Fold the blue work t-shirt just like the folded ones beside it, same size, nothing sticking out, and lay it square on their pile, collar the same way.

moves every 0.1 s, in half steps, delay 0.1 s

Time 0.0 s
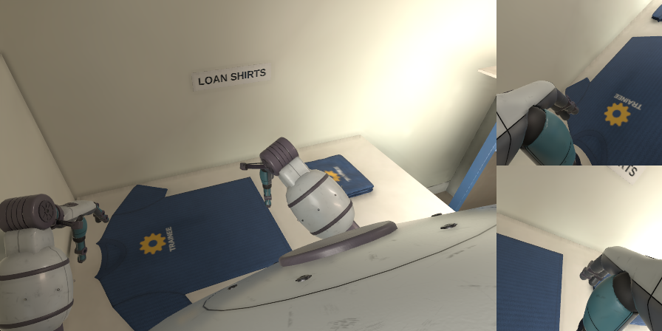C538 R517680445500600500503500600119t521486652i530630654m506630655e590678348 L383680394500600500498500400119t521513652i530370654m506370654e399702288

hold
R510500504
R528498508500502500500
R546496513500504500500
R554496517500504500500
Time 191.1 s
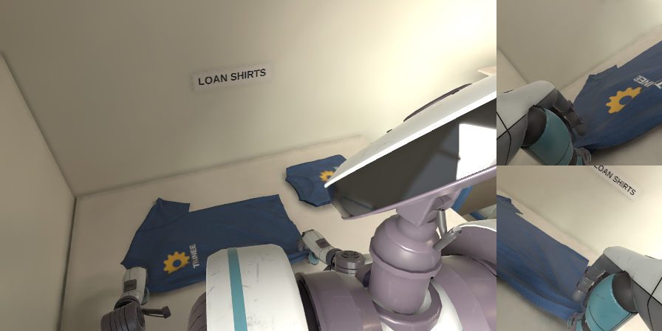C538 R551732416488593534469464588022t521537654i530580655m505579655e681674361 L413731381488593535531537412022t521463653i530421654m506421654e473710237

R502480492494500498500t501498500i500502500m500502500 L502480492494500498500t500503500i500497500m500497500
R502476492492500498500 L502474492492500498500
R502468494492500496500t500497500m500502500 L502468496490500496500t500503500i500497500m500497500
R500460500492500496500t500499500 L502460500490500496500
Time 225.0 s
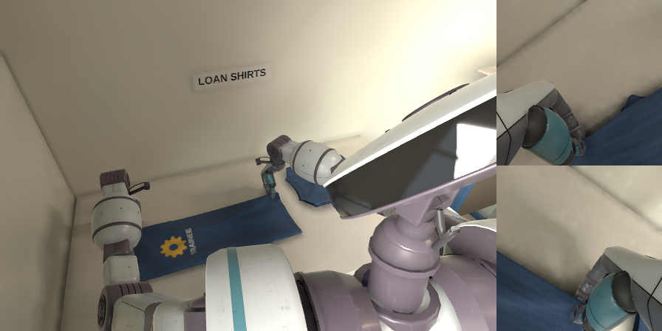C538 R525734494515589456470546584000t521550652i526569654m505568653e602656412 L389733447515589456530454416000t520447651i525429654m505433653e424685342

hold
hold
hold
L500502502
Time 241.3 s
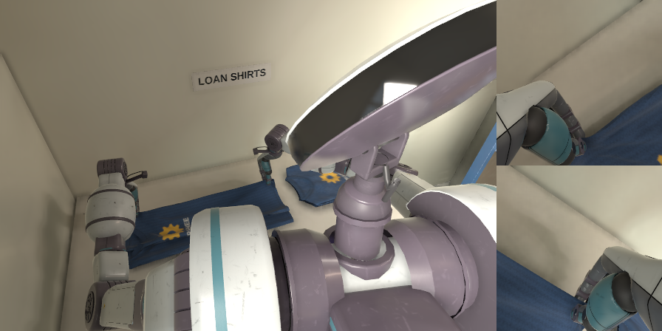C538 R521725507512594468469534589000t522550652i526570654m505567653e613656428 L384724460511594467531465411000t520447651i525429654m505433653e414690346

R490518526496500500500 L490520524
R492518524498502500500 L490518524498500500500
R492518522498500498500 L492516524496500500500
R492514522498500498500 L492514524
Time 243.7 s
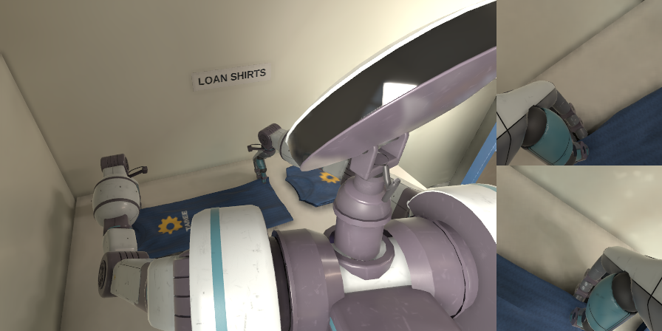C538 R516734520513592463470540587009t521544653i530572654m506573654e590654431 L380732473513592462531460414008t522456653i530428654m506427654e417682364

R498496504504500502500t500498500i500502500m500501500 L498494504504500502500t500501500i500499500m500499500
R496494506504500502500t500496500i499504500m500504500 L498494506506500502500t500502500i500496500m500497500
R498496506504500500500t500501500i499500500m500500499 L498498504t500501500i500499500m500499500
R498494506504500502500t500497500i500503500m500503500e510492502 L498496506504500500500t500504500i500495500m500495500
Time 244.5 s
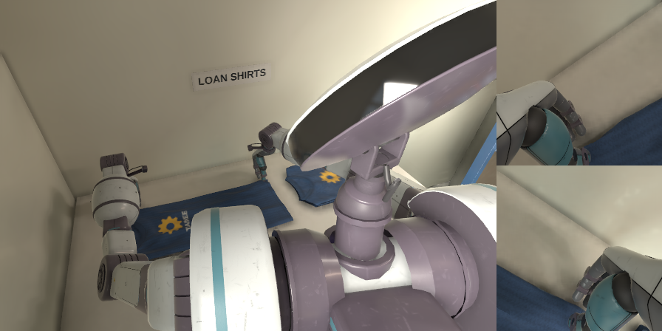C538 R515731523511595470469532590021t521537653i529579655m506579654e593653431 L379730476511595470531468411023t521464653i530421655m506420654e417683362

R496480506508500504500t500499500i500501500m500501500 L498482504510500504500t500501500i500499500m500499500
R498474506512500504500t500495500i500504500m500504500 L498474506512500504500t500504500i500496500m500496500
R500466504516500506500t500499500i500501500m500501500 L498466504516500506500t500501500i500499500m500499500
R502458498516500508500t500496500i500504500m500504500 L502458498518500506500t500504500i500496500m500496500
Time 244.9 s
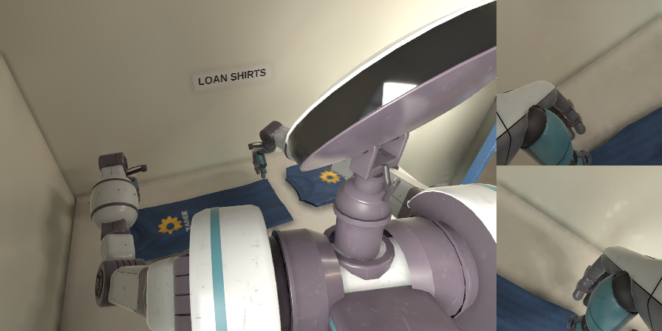C538 R515726525508597478468523592027t521534653i530582655m506582654e598653431 L378725477508597478532476408029t521467653i530417655m506417654e416685359

R504452494516500508500t500499500i500501500m500501500 L504452494518500506500t500501500i500499500m500499500
R504446486520500508500t500496500i500504500m500504500 L506446488518500506500t500504500i500496500m500496500
R504450482520500508500t500493500i500506500m500506500 L506448484518500506500t500507500i500494500m500494500
R504468488t500490500i500510500m500509500 L504468488512500504500t500510500i500491500m500491500
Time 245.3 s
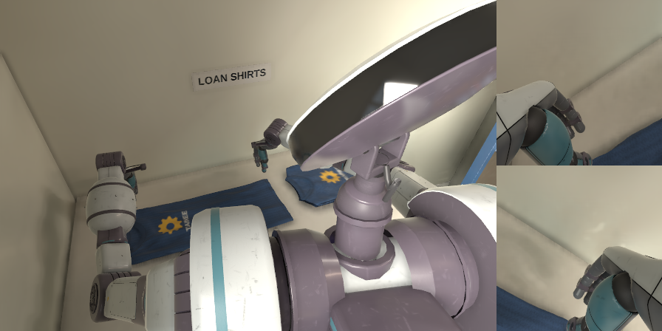C538 R515715523503600493467508594033t521531653i530585655m506585654e610654430 L379714476503600492533491406035t521470653i530414655m506414654e415688351

Rm500508500
R498500502500500500500
Re502494502
hold
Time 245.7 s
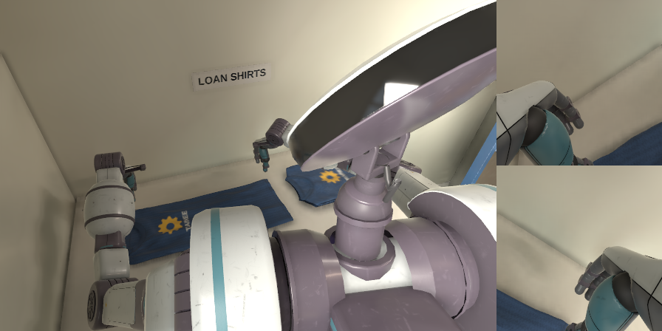C538 R515713522501600496467504594051t521523653i530594655m506594655e614654429 L379712475502600495533495406052t521478653i530406655m506406654e414689348

hold
hold
R500502500
R500502502
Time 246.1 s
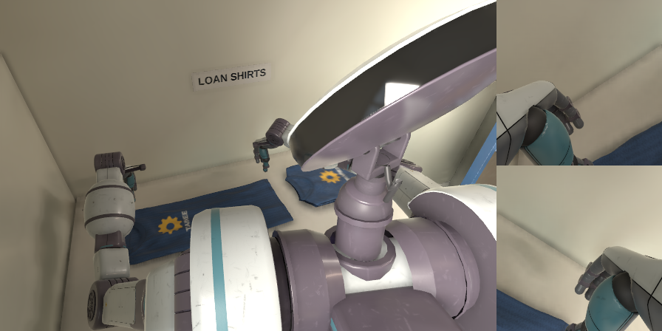C538 R515713522501600496467504594051t521522653i530594655m506594655e615653429 L379712475502600495533495406052t521478653i530406655m506406654e414689348

hold
R500502500
hold
hold
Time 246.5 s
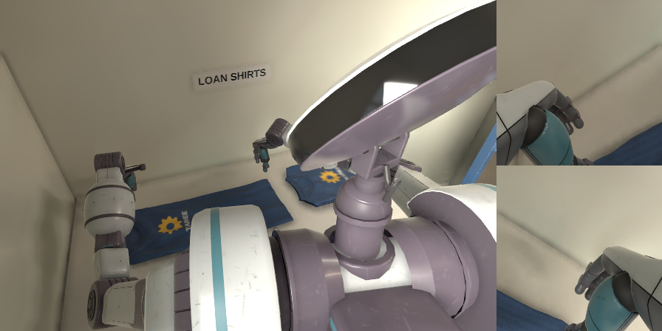C538 R515713523501600496467504594051t521522653i530594655m506594655e615653429 L379712475502600495533495406052t521478653i530406655m506406654e414689348

hold
R498498490500496500500t501497500i500502500m500502500 L516498504502504500500t500502500i500498500m500498500
R496494480500490500500t501499500i500501500m500501500 L532494506502510500500t500501500i500499500m500499500
R494492474500486500500t500496500i500504500m500503500 L540492503502512500500t501504500i500496500m500496500
R494490472500486500500t500499500i500501500m500501500 L542490503502512500500t501501500i500499500m500499500
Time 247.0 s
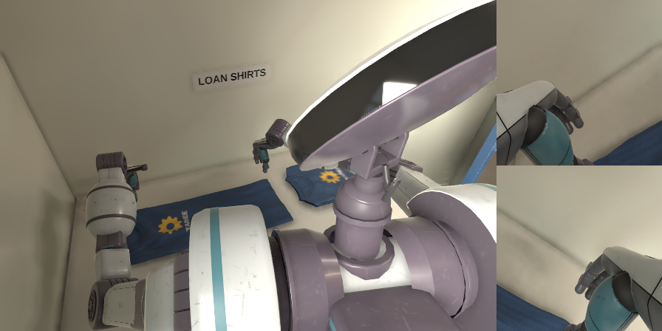C538 R515712521502600496464504593054t521521653i530595655m506596655e616654429 L382711476502600496530495405054t521479653i530405655m506405654e415690347

R492492470500486502500t500496500i500504500m500504500 L546494505500514500500t500504500i500496500m500496500
R490492468500484502500t500495500i500504500m500504500 L548492507502516500500t500504500i500496500m500496500
R489492466500482500500i500504500m500504500 L550490507502516500500
R487492464500480500500 L554492507502516500500
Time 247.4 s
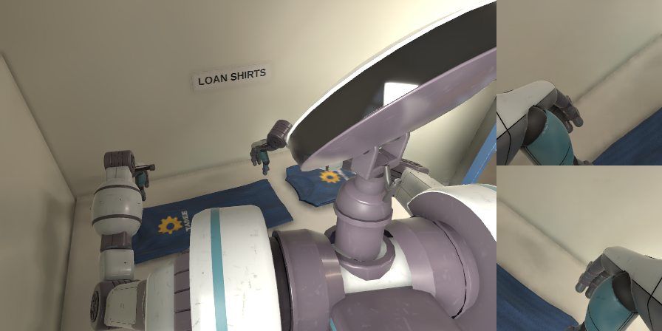C538 R513710514501600497454503589061t521517653i530599655m506599655e620654428 L392709477501600497520497402061t521483653i530401655m506401654e416691347

R485492462500480502500e518496498 L554492507502518500500
R485492460500480502500e518496498 L554494507502518500500
R483492460500478502500e514498498 L552494507502520500500
R481492458500478502500e512498498 L552496507502520498500
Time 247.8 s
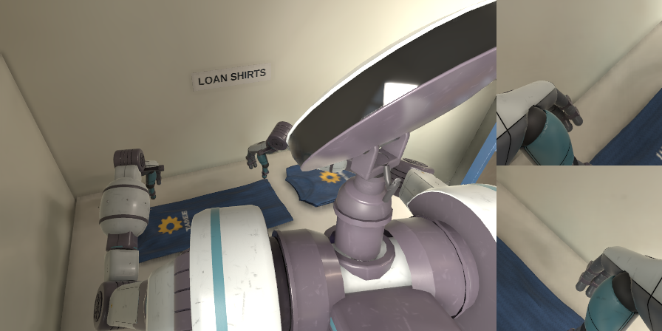C538 R510709506501600498441502581066t521515653i530601655m506601655e624654427 L403708479500600499507499400065t521485653i530399655m506399654e418692348

R479494456502478502500 L550498507502522498500
R477496456502476500500 L548498505502524500500e512504508
R477498456500474500500 L546500505502524500500
R477496456500474502500 L546502507500526498500
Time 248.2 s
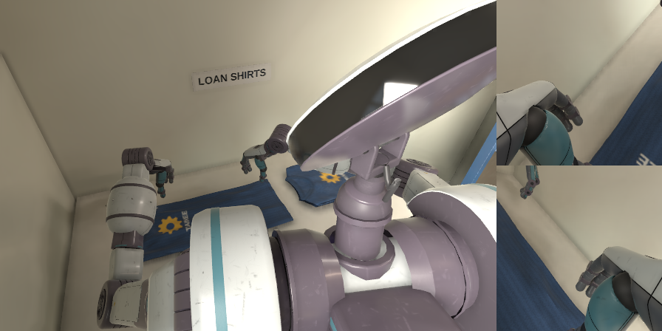C538 R505707497501600500428501569066t521515653i530601655m506601655e626653426 L414707480499600500491500400065t521485653i530399655m506399654e419693349

R475500454500474502500 L544506507498528498500
R473500454498474500500 L544504505500528498500
R469502452498474500500 L544504505500526498500
R467502452498474500500 L540506505500526498500
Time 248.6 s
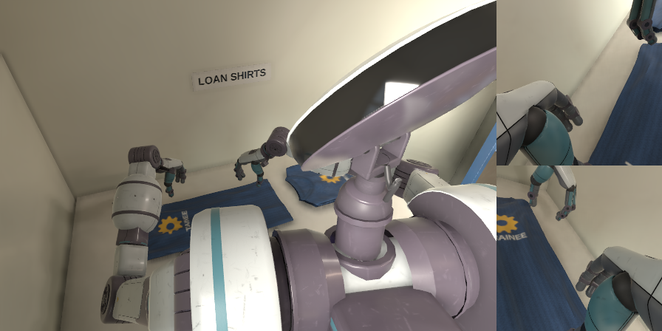C538 R500707487501600500416500554066t521515653i530601655m506601655e626654426 L424708481500600500471500404065t521485653i530399655m506399654e420692352

R465504453498474500500 L538508505500528500500
R461504455500474500500 L538508505500528500500
R459506455500474500500 L536508505500528498500
R459506457498474500500e476500508 L534508503500528498500
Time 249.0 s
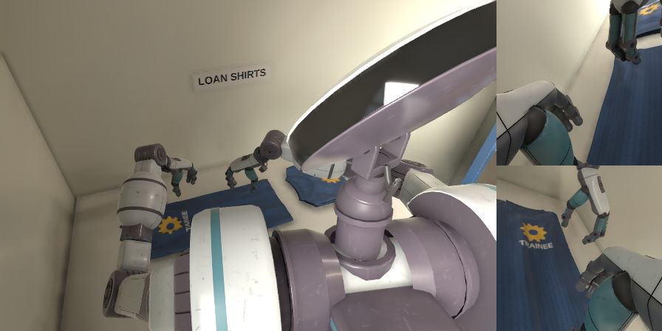C538 R492708477501600500407500536066t521515653i530601655m506601655e622655427 L433709483499600500452500412065t521485653i530399655m506399654e421691355

R461506457498474502500e474500508 L530508504500526498500
R461508459500474502500 L530510504500526500500
R461506463500476500500 L526508504500526500500
R461508463498476500500 L524510502498526498500
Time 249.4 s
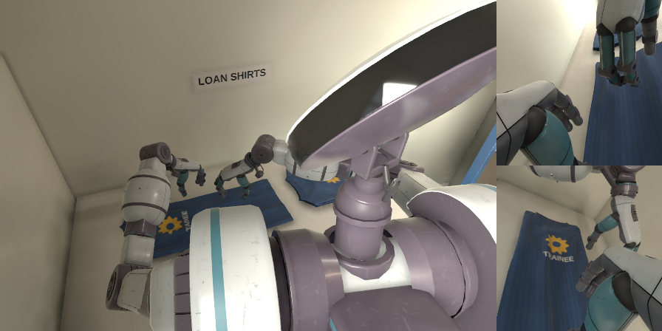C538 R484709467500600501401500517066t521515653i530601655m506601655e617655428 L440711484500600501435500424065t521485653i530399655m506399654e422690359

R463510465500476500500 L522512502498524498500
R468510468500478500500 L520512504500524500500
R470510470500478500500 L518514502500522500500
R472512472500478500500 L518516502500522500500
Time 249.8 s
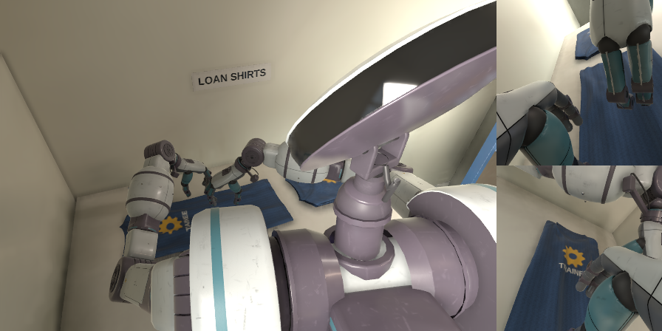C538 R476711460500600501400500499066t521515653i530601655m506601655e609656429 L445713484500600500422500438065t521485653i530399655m506399654e423689363

R474516474498480500500 L516516502500520500500
R476520478498482500500 L514516502500520500500
R478524480500482500500 L512518502500518498500
R480526480500484500500 L510516502500518498500
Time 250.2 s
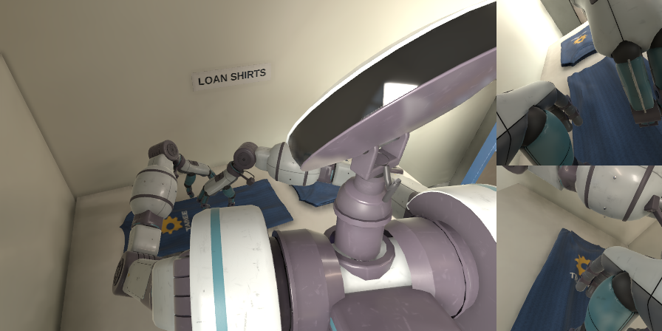C538 R470714454500600500401500484066t521515653i530601655m506601655e602658429 L448717484500600500413500451065t521485653i530399655m506399654e425687366

R480524484500484500500 L510514500500516500500
R482524486500486500500 L510514500500514500500
R484522488500488500500e478502498 L506514500498514500500
R488520488500488500500 L504512500500512500500
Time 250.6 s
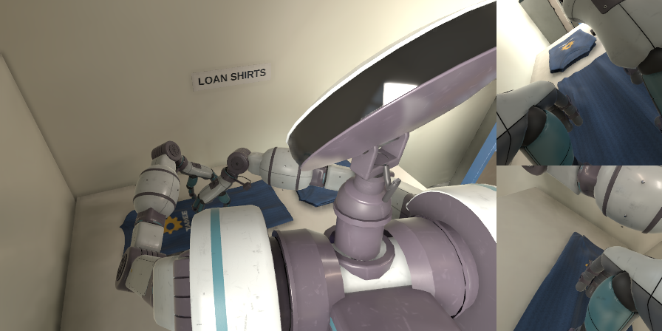C538 R466720451500600500404500472066t521515653i530601655m506601655e596661428 L451720485501600501408501462065t521485653i530399655m506399654e426687369

R492510494 L502506500500506500500
hold
R500500500
hold
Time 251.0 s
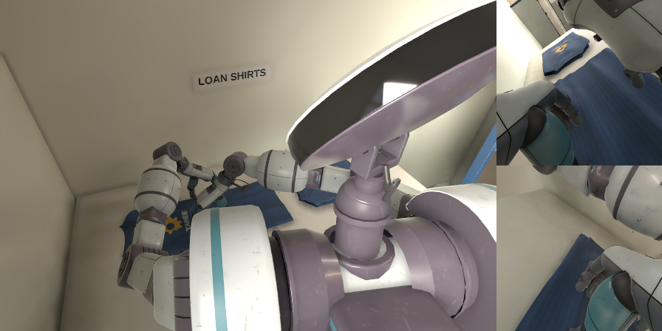C538 R464723449500600500406500467066t521515653i530601655m506601655e594661427 L451722484501600500406501467065t521485653i530399655m506399654e427686370

R500502500 L500502500
R500508500 L500508500
R500516500 L500516500
R500524500 L502524500
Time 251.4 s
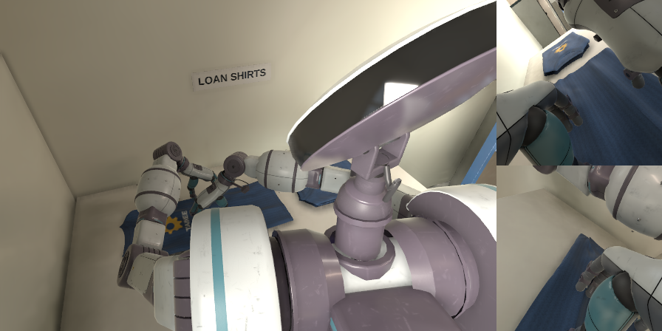C538 R464723449500600500406500467066t521515653i530601655m506601655e594661427 L451723484501600500406501467065t521485653i530399655m506399654e427686370

R500528500 L502526500500502502500
R500530500 L500528500
R500528502 L500528500
R500524502 L500524500
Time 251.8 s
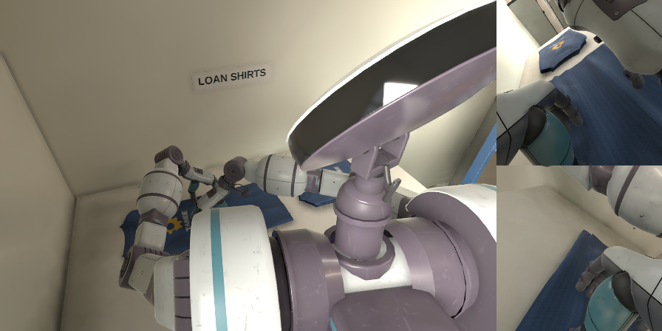C538 R464729449500600500406500467066t521515653i530601655m506601655e593664426 L451728484500600500405500468065t521485653i530399655m506399654e428687370

R500520500 L500518500
R500512500 L500510500
hold
L500500500
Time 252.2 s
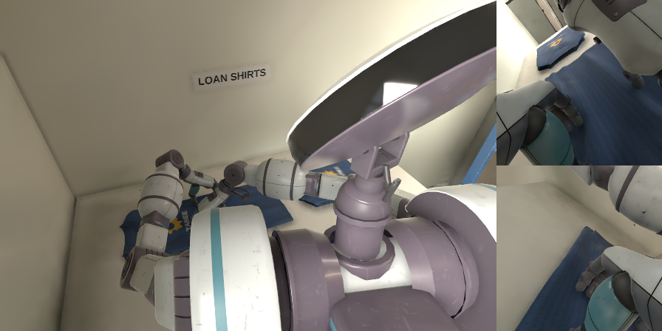C538 R464733449500600500406500467066t521515653i530601655m506601655e592666425 L451732484500600500405500468065t521485653i530399655m506399654e429688370

hold
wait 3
R500498500
hold
hold
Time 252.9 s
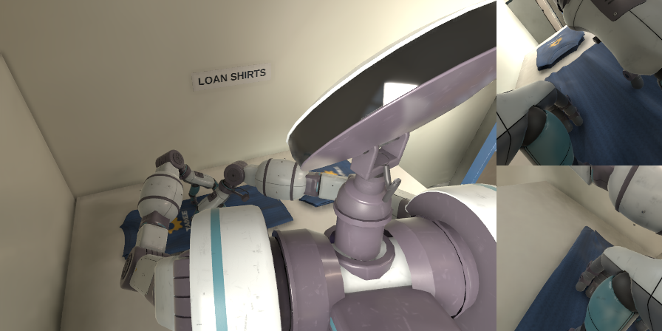C538 R464733449500600500406500467066t521515653i530601655m506601655e592666425 L451732484500600500405500468065t521485653i530399655m506399654e429688370

hold
R500502500 L500502500
R500506500 L500506500
R500508500 L500508500
R500508500 L500508500
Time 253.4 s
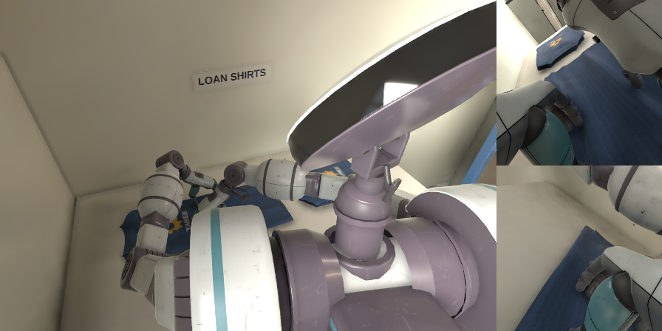C538 R464734449500600500406500467066t521515653i530601655m506601655e592666424 L451733484500600500405500468065t521485653i530399655m506399654e429688369

R500508500 L500508500
R500510500 L500508500
R500508500 L500508500
R500506500 L500506500
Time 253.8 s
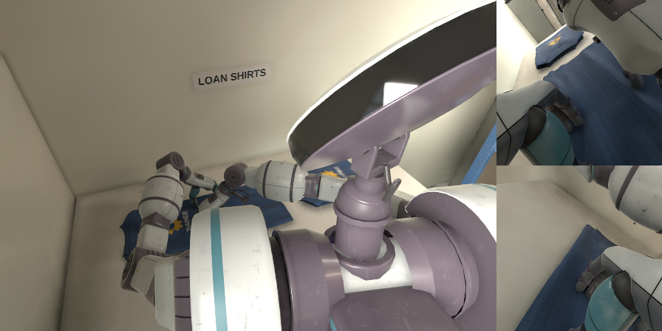C538 R464736449500600500406500467066t521515653i530601655m506601655e592667424 L451735484500600500405500468065t521485653i530399655m506399654e429688369

R500508500 L500508500
R500510500 L500510500
R500510500 Lt500501500i500499500
Rm500501500
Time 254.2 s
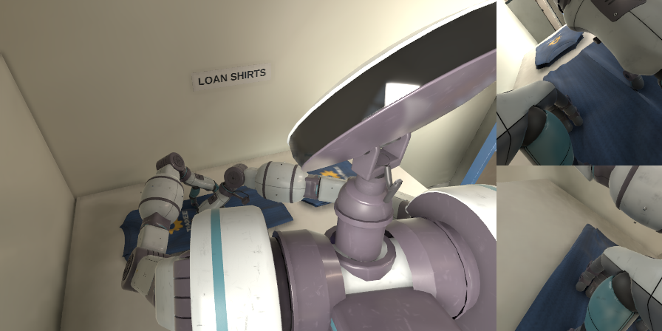C538 R464736449500600500406500467066t521515653i530601655m506601654e591668423 L452735484500600500405500468065t521485653i530400655m506399654e430688369

hold
Lm501499501
Ri500501500 Lm501498501
Rt501501500
hold
Ri501501500 Li499498500
hold
Rm500501501
Lm500498501
hold
Lt501500500
Li501498501
Lm500497501
hold
Ri500501500m500502501 Li500499500
hold
Ri499500500m500500501 Lt500499500m500499500
Rt501503500i500499500m500499500 Li500500499m499500500
Rt501511499i500493499m500496499 L500510500t500489499i500507499m500504499
Rt501520498i500488499m500494499 Lt501480498i500512499m500507499
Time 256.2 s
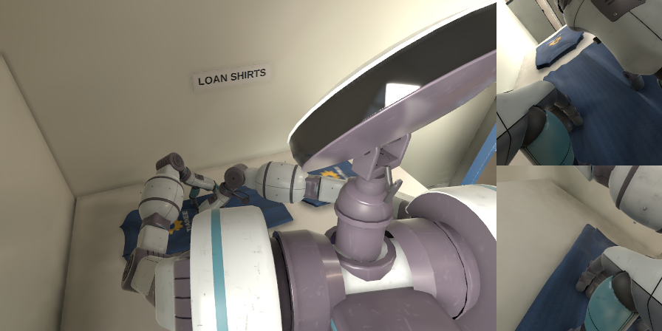C538 R464736449500600500406500467066t521515653i530601655m506601655e592668423 L452735484500600501405500468066t521485653i530399655m506399654e430689369

Rt501523497i500486499m500492499 Lt502474496i500516498m500509498
Rt502522496i500485498m500491499 Lt502475496i500517498m500510499
Rt501510499i500491499m500493500 Lt501487498i500511499m500508500
R500508502t500501500i500497499m500497500 L498508500t500498500i500504500m500504501
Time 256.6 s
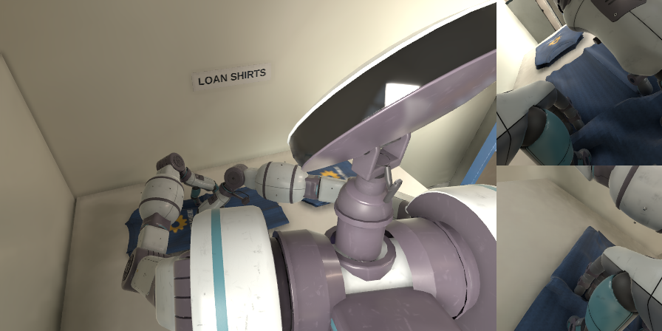C538 R464737449500600500406500467033t522537651i530588653m506592653e591668423 L452736484500600500405500468030t523461650i530413653m506408652e430689369

Rt499489502i500505501m500502501 L498508500t499512502i500495501m500497501
R502508500t499483503i500510502m500506502 Lt498520503i500489501m500493501
Rt499483503i500510502m500506502 Lt498520503i500488502m500492502
Rt499485502i500510502m500506502 Lt499517502i500489502m500493502
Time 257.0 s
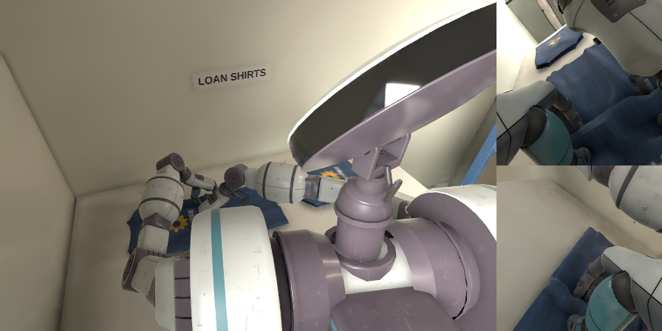C538 R464737449500600500406500467036t522533652i530587653m506590653e591668423 L452735484500600501405500468033t522466651i530414653m506410653e430689369

Rt499489501i500508501m500505501 Lt500512501i500491501
Rt500491500 Lt500509501m500496501
Rt500494500m500504501 Li500495500
Lm500497501
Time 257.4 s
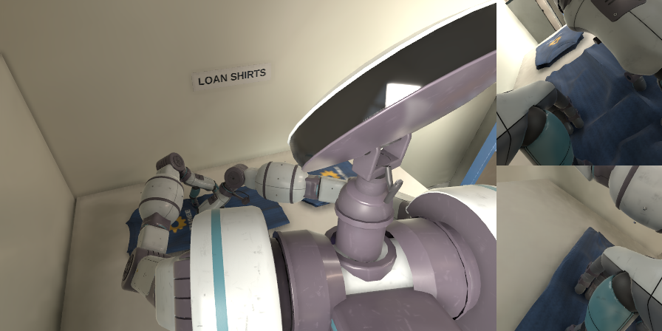C538 R464737449500600500406500467056t521519653i530596655m506595654e591668423 L452735484500600501405500468057t521482653i530404655m506405654e430689369

Rt500499500i500501500m500502501 Lt501501500m500498501
Rt500502500i500499500m499500500 Lt501494499i500504500m500502500
Rt501517498i500490498m500495499 L498510500t501488498i500506499m500503499
R500510502t502531494i500481496m500491498 Lt502474495i500515497m500508498
Rt504539490i500475494m501487497 Lt503462491i500524495m500513497
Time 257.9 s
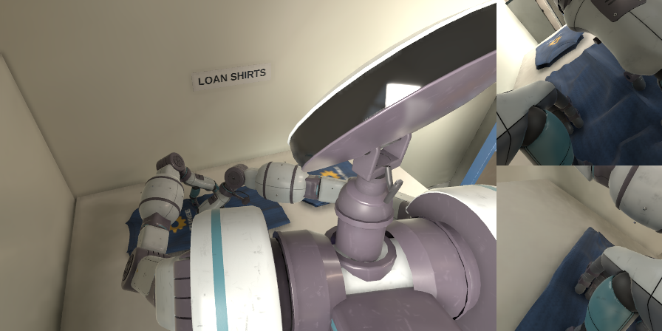C538 R464737449499600500406500467054t521520653i530594655m506595654e592668423 L452735484500600501405500468054t521480653i530405654m506406654e430689369

Rt503529491i500480495m500488497 Lt503467491i500522495m500513497
R500506500t501511497i500490498m500492499 Lt502481495i500515497m500510499
Rt499499502i500496501m500496501 L498506500t500496500i500506500m500506501
R500508498t499494503i500500501m500499502 L500508500t499502502i499503501
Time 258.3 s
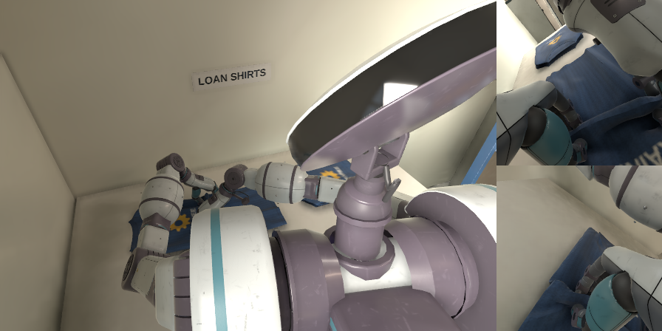C538 R464737449500600500406500467007t524551647i530575651m506581651e591668423 L452736485500600500405500468007t524449647i530424651m506419651e430689369

Rt499492504i500501502m500499502 Lt499506503i500500501m500502501
R502510500t499493503m500499502 L498510498t499506503i500500501m500502501
R502512500t499494503i500503502 L498512500t499507502i500498501m500501501
L498512500t499506502
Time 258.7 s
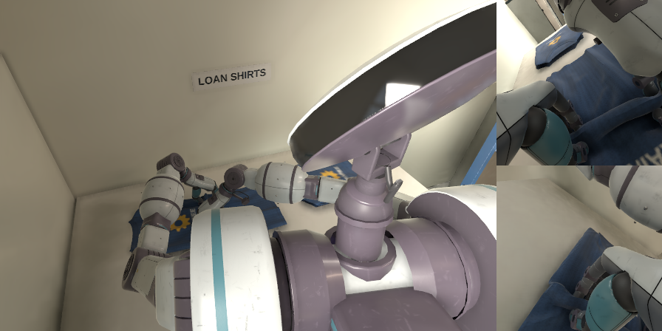C538 R464737449500600500406500467013t523544651i530574653m506579653e591668423 L452736485500600501405500468010t523454650i530425652m506422653e430689369

Rt499495501i500504501m500501501 Lt499506502i500496502m500498501
Rt499490501i500509501m500506501 Lt499510502i500491502m500493501
R502512502t499486501i500513501m500509501 Lt499514502i500488502m500489502
Rt500486501i500513501m500510501 L498512500t500514501i500487501m500489501
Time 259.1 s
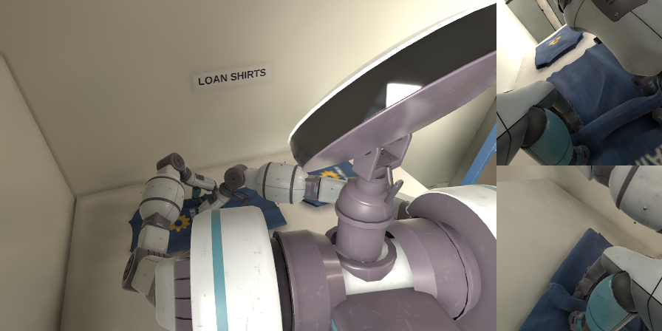C538 R464737449499600500406500467017t522540652i530576653m506579653e591668423 L452736485500600501405500468016t522459652i530424653m506422653e430689369

R500510502t500488501i500511501m500509501 L498512500t500513501i500488501m500491501
Rt500490501i501509501m500507501 L498510500t501510501i500490501m500493501
R500510500i501508502m500506502 Lt500508501
Rt500497501 Lt500503501
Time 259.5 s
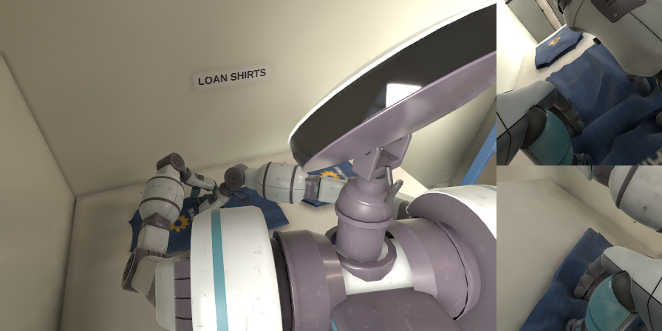C538 R464737449500600500406500467039t521528652i530587654m506588653e591668423 L452735484500600501405500468041t521472653i530412654m506411654e430689369

Rt500500501i500502501m500502501 Lt500498500i500499500m500499500
R500510500t501514498i500493499m500497500 Lt501485498i500507499m500503500
Rt502526494i499485496m500492498 L498510500t502473494i500516497m500508498
Rt503533490i499479494m500489497 Lt504462488i500523494m500512497
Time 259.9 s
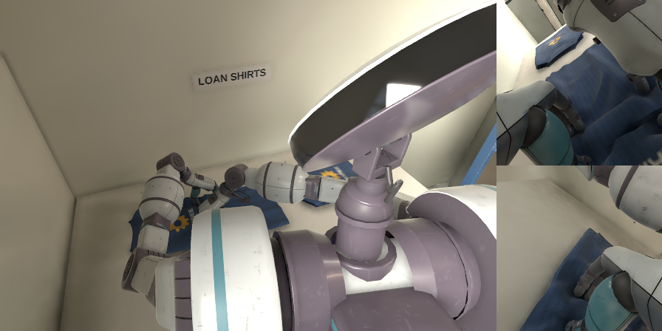C538 R464737449499600500406500467040t521529653i530589655m506589654e592668423 L452735484500600501405500468041t521472653i530410654m506410654e430689369

Rt503527491i500482495m500490497 Lt503470489i500520494m500512497
Rt501512496i500491498m500494499 Lt502486495i500511497
R502506500t500504500i500496500m500497501 L498508500t501494499i500507499m500503500
R500508500t500499501i500498500m500499501 Lt500499501i500504500m500501501
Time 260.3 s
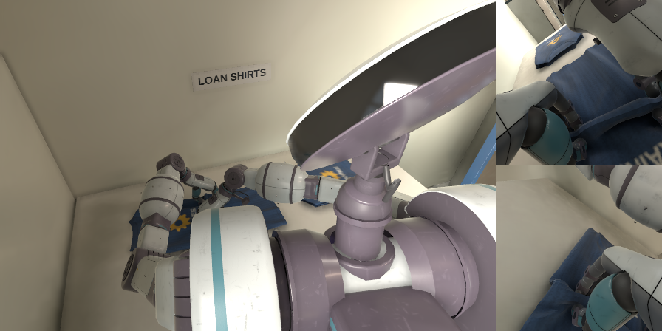C538 R464737449500600500406500467005t523551648i530575651m506579651e591668423 L452736485500600500405500468005t523448648i530424651m506422651e430689369

R500510500t500496502i500500501m500499501 Lt499503502i500502501m500500502
R500512500t500495502i500501501m500500501 L498512500t499505503i500500501
R502512500t500494503i500503502 Lt499506502i500499501
Rm500501502 Lt499505502
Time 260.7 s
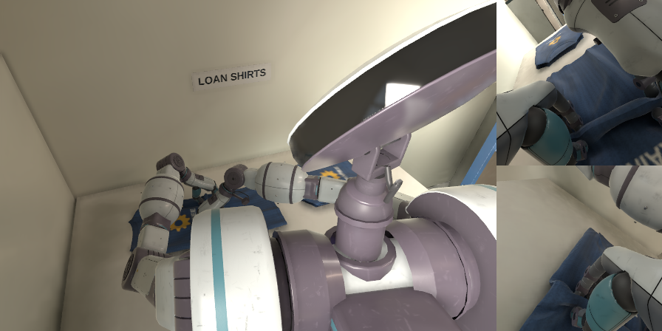C538 R464737449500600500406500467009t522547650i530575652m506578652e591668423 L452736485500600501405500468008t523451650i530425653m506422653e430689369

Rt500495501i500504501 Lt499505501i500498501m500499501
Rt499492501i500505501m500502501 Lt499508502i500496501m500497501
Rt499489501i500507501m500504501 L498512500t499511502i500493502m500495502
R502512500t499490502 Lt500511502
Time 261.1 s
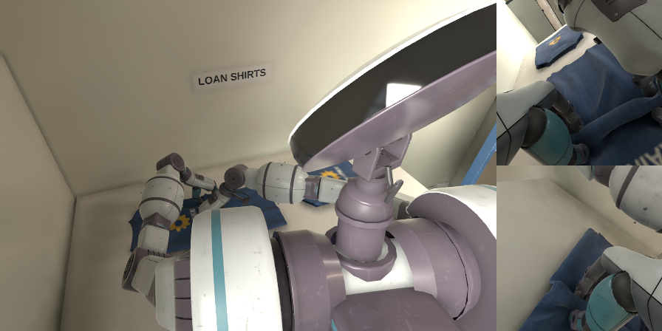C538 R464737449499600500406500467015t522542652i529577653m506579653e591668423 L452736485500600501405500468013t522457652i530424653m506422653e430689370

Rt500491502i501507502m500505502 L498512500t500511501i500492501m500495501
R500512502t500492502i501506502 L498510500t500509501i500493501m500495501
R500512502t501492501i501506502m500504502 Lt500508501i500493501
R500512500t500496501i500504501m500502501 Lt500503501m500498501
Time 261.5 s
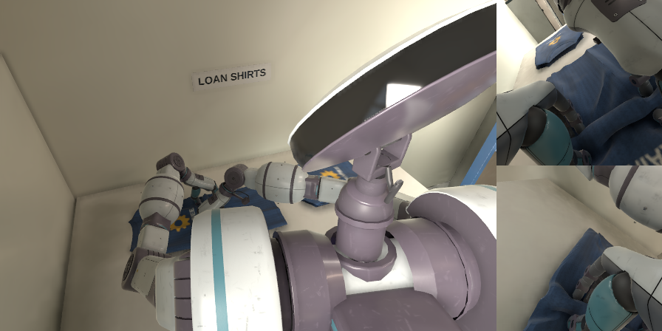C538 R464737449500600500406500467026t521535653i530581654m506582654e591668423 L452735484500600501405500468028t521467653i530418654m506418654e430689369

R500510500t500502500i500501500m500501500 Lt500498500i500499500
Rt501510499i500496499m500499500 Lt501487497i500506498m500503499
Rt501515496i500492498m500497499 Lt502477494i500513497m500506498
Rt502518495i500490497m500495499 Lt503472491i499517495m500509497
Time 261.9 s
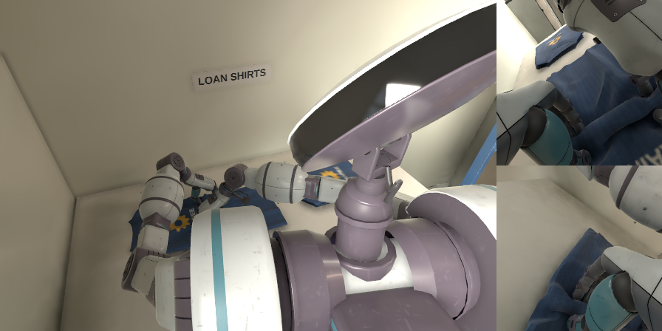C538 R464737449500600500406500467023t522538653i530580654m506581654e591668423 L452735484500600500405500468022t521462652i530420653m506418654e430689369

Rt502522492i499486496m500492498 L498508500t504473489i499518494m500509497
R502508500 Lt503480492m500508498
R502508500t502513496 L498508500t502482493i500513496m500506499
R502510500t502510497i500493498 L500510500t502486495i500511497m500504500
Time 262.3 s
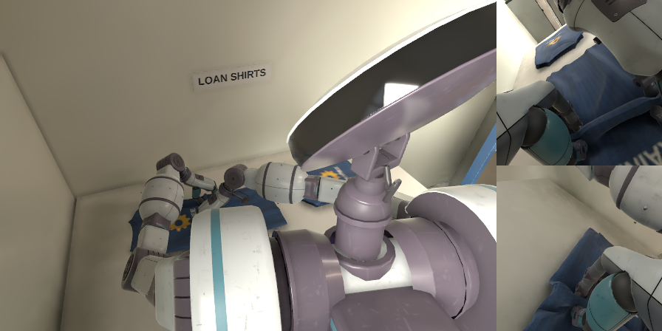C538 R464737449500600500406500467004t522550649i529572652m506576652e591668423 L452736485500600500405500468004t522450649i529426652m506426652e430689369

Rt501506499i500495499m500498500 Lt501490497i500509498m501503500
Rt501502500i500498500m500499501 L498512500t500495499i500506499m501502500
R500512500t500499501i500499501 Lt500498500i500503500m500500501
Rt500498501i500500501m500500501 Lt500500501i500502500
Rt500498501 Lt500501501i500501500
Rt500494502i501503501m500502501 Lt499507502i500496501m500498501
